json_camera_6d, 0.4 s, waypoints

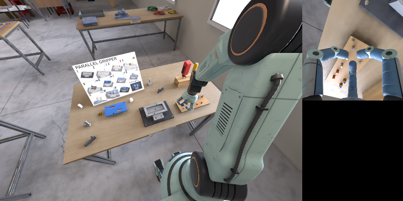R 238 37 707, 0 58 81, -32 -77 55, 20, tips 0 -18 132, 16 8 132, -15 9 132. Base. Camera 658, 0 -58 -81
{"arm": {"position": [0.238, 0.037, 0.707], "rotation": [-0.946, 0.262, -0.191, -0.324, -0.768, 0.552], "gripper": 0.020, "thumb": [0.000, -0.018, 0.132], "index": [0.016, 0.008, 0.132], "middle": [-0.015, 0.009, 0.132]}, "base": [0.000, 0.000, 0.000]}

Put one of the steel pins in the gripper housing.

{"arm": {"position": [0.237, 0.058, 0.742], "rotation": [-0.949, 0.256, -0.185, -0.316, -0.774, 0.549], "gripper": 0.020, "thumb": [0.000, -0.018, 0.132], "index": [0.016, 0.009, 0.132], "middle": [-0.016, 0.010, 0.132]}, "base": [0.000, 0.000, 0.000]}
